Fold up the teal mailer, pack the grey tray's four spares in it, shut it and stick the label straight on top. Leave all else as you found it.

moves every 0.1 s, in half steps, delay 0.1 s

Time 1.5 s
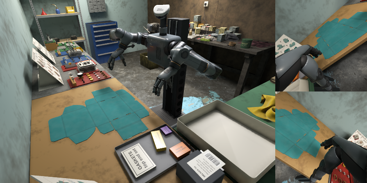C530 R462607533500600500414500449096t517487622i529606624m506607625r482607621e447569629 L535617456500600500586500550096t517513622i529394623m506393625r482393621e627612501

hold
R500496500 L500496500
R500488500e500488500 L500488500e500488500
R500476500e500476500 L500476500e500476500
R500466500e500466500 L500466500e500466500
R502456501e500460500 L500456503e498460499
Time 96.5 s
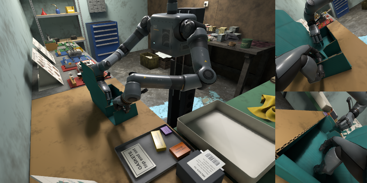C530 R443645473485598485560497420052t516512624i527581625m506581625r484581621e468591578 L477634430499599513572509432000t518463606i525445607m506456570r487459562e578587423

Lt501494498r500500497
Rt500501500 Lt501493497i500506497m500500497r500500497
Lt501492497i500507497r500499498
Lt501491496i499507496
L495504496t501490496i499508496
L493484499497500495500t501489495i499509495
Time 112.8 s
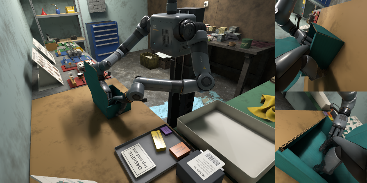C530 R443644472485598487560498420051t517513624i527580625m506580625r484581621e468591578 L463644440452585479554510417024t517473623i525433625m506433624r486433621e585600436

R501448498499502502500t500505500i500497500m500498500 L506476505502500501500
R499412502502502501500t500503500m500497500r500497500 L504450501503500497500t500502500i500498500m500498500r500498500
R497400503t500505500m500498500 L504434501505500491500
R492404509503502500500t500500499r500499500 L507426501508500488500t500502500i500498500m500499500r500498500
R482420532502502501500t500502500i500498500m500499500r500499500 L510424501509502487500m500499500
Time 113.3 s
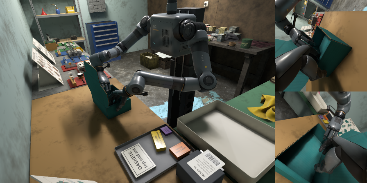C530 R443625472483598486559499419044t517517624i526578625m506578625r485578621e465587580 L465632441455588481555510417028t517475623i526431625m506431624r485431621e586598434

R471440557499502504500t500499500i500499500 L514426496507502485500t500503500i500497500m500497500r500497500
R464462578496502507500r500499500 L526436485505498485500i500498500m500498500
R459476587493502508500t500499500m500499500r500499500 L539448473502496489500t500503500i500497500m500497500r500497500
R457482590493502508500t500501500 L547458461499494492500m500498500e530480487
R458484588495502506500t500501500r500499500 L551466457497494492500t500504500i500497500m500496500r500497500
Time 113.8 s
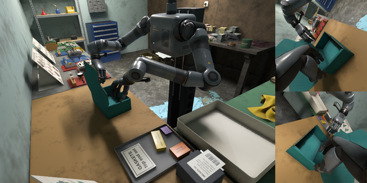C530 R434613491478596483557499418043t517517624i526577625m506577625r485577621e464581595 L473615437466593485557507418035t516479623i526427625m506427624r485427621e586590426

R458484588495502506500i500499500r500499500 L551468454495494493500i500497500
R462486578496502507500 L544472461495494493500r500498500
R479492545 L526486480i500499500
hold
L498502496
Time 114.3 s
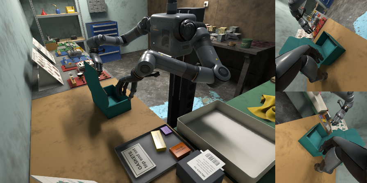C530 R425609509472594480556499417042t517517624i526576625m506576625r485576621e469577611 L483608428472594480561502420041t516482623i526424625m506424625r485424621e594585424

hold
L500500500
hold
R502498501 L502498504
R503498503 L503498505
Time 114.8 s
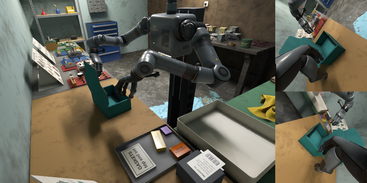C530 R425609509472594480556499417042t517517624i526576625m506576625r485576621e469577611 L483608428472594480561501420042t516482623i526424625m506424625r485424621e594585424

R503498503 L505498504
L503498503
hold
hold
L516510479504484498500t500501500i500499500m500499500r500499500
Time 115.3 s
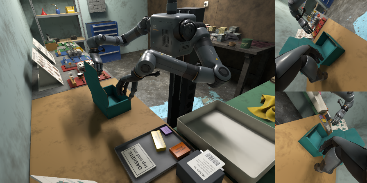C530 R425609509472594480555499417042t517517624i526576625m506576625r485576621e469577611 L484608429472594480561501421042t516482623i526424625m506424625r485424621e595585424

L533518459510470495500t500502500i500498500m500498500r500498500
L541522453511466496500
L542522454511466496500t500502500i500498500m500498500r500498500
L539522455510466495500
L539522455510466495500t500502500i500498500m500498500r500498500
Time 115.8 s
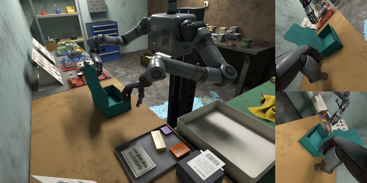C530 R425609509472594480556499417042t517517624i526576625m506576625r485576621e469577611 L493613418481596482580505440046t516484623i526422625m506422625r485422621e604586427

L539522455510466495500
L541522453510466495500t501502500i500498500m500498500r500498500
L541522453510466495500
L539522455510466495500t500503500i500498500m500498500r500498500e519510521
L538522453510466495500t500502500
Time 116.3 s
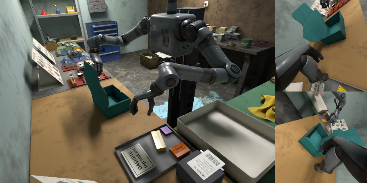C530 R425609509472594480556499417042t517517624i526576625m506576625r485576621e469577611 L503619407489599487594506467050t517486623i527420625m506419625r484420621e612586433

L541524453511466494500t500502500i500498500m500498500r500498500
L541522453511466496500
L539524455511466496500t500502500i500498500m500498500r500498500
L539528455510466495500
L538532456508468494500
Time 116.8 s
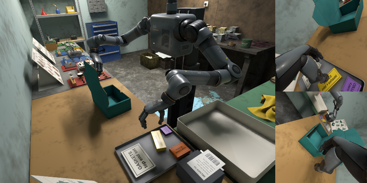C530 R425609509472594480556499417042t517517624i526576625m506576625r485576621e469577611 L515626393497600496600503502055t517489623i527417625m506417625r484417621e616588438

L528546468507478495500
L514556483504488498500
L505540494
hold
hold
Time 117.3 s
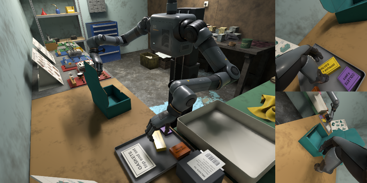C530 R425609509472594480556499417042t517517624i526576625m506576625r485576621e469577611 L520637387500600501599500517057t517490623i527417625m506416625r484417621e616591441

hold
hold
hold
L498500499
hold
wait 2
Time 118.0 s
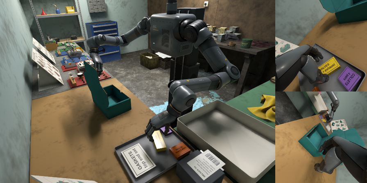C530 R425609509472594480556499417042t517517624i526576625m506576625r485576621e469577611 L520636387500600500599500517057t517490623i527417625m506416625r484417621e616591441

L497518503500498500500
L496538505
L497544503
L499538502
L502522501
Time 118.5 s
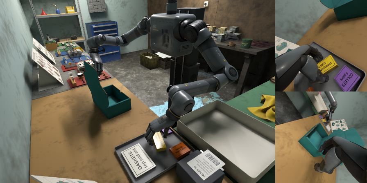C530 R425609509472594480556499417042t517517624i526576625m506576625r485576621e469577611 L519644387500600501598500518057t517490623i527417625m506416625r484417621e615593442

hold
hold
Lt500496500i500503500m500503500r500503500
R500500500 Lt500494500i500505500m500505500r500505500
Lt500495500
Lt500500501i500501500m500501500r500503500
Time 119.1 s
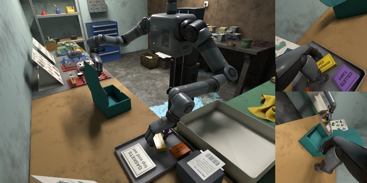C530 R425609509472594480555499417042t517517624i526576625m506576625r485576621e469577611 L520645387500600500598500518052t517487623i527419625m506418624r484419621e615593443

Lt500496500i500502500m500501500
Lt500491499i500505500m500502500
Lt501488498i499507499m500503499
Lt501489498i499507499m500504499r500505500
Li499508499m500504499
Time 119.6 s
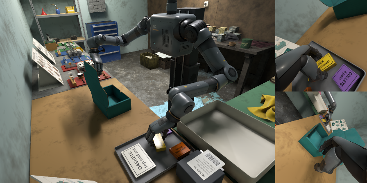C530 R425609509472594480556499417042t517517624i526576625m506576625r485576621e469577611 L520645387500600500598500518041t517480623i526422625m506422624r485422621e615593443

L500496500t501491499m500504500r500502500
L500472500r500502500
L495444503t500490498
L480434520500496500500
L463440542500490500500
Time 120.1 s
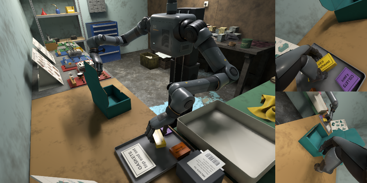C530 R425609509472594480556499417042t517517624i526576625m506576625r485576621e469577611 L519638388500600500598500518040t517481623i526424624m506423624r485424621e616592442

L449454559500486500500
L437466570500484500500e470528511
L434470573500484500500e458532511
L434472576500484500500
L434474576500484500500
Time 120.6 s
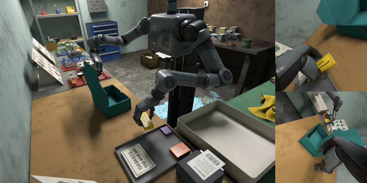C530 R425609509472594481555499417042t517517624i526576625m506576625r485576621e469577611 L504627406500600500595500532040t517481623i526424624m506423624r485423621e610597443

L436476574500486500500
L437480575500488500500
L439486574500488500500
L439490574500490500500
L440492575500492500500
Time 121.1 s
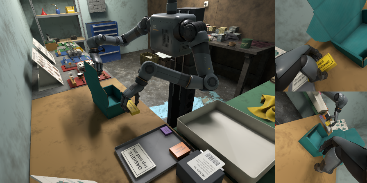C530 R425609509472594481555499417042t517517624i526576625m506576625r485576621e469577611 L486621426500600500590500544040t517481623i526424624m506423624r485423621e594604445

L443496575502492501500
L443498575502494501500
L443500575500494500500
L443500575500494500500
L443500575500494500500
